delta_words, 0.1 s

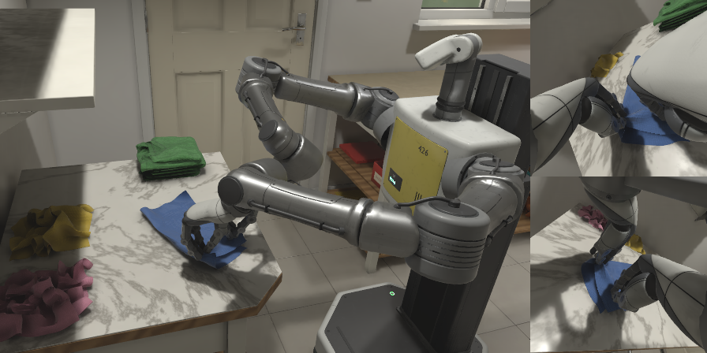R -37 621 851, -12 99 0, -99 -12 2, 0, tips 19 51 131, 25 60 135, 6 58 134, -11 57 131. L -97 614 781, -6 100 2, 97 6 -26, 0, tips 18 -46 132, 25 -59 135, 6 -58 134, -11 -54 132. Base. Camera 1457, 2 49 87, 100 -5 0

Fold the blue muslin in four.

R right 2 up 4 away 1 ccw 2 tipleft 1t500510496i498489496m500498499r500500500 L right 1 up 2 near 1 tipleft 1t500491496i498507497m500501500r500499500
